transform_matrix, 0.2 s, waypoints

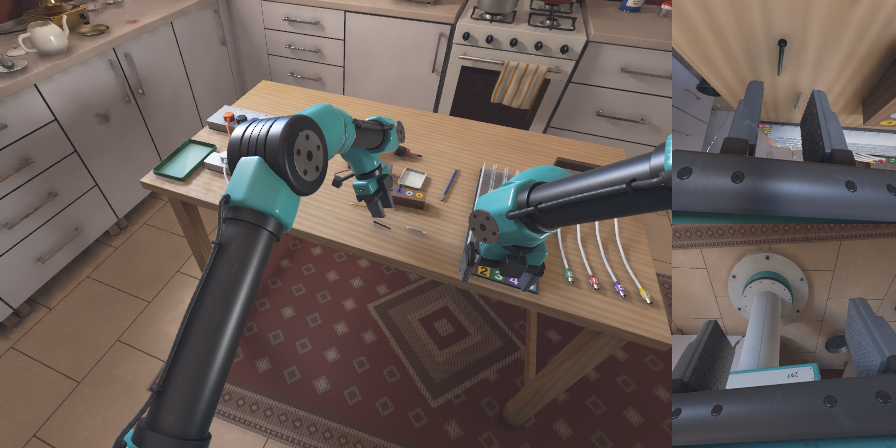R 482 -200 164, 0 0 -100, 0 -100 0, 94. L 736 20 56, -20 -41 -89, 91 -42 -1, 34. Camera 49 15 702, 68 13 -72, 18 -98 0
right matrix: 1.000 0.001 0.002 0.482 0.001 -1.000 0.003 -0.200 0.002 -0.003 -1.000 0.164; gripper: 0.094
left matrix: 0.371 0.908 -0.196 0.736 0.809 -0.420 -0.412 0.020 -0.457 -0.006 -0.890 0.056; gripper: 0.034

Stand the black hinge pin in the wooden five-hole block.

left matrix: 0.266 0.940 -0.212 0.733 0.754 -0.340 -0.561 0.023 -0.600 -0.011 -0.800 0.050
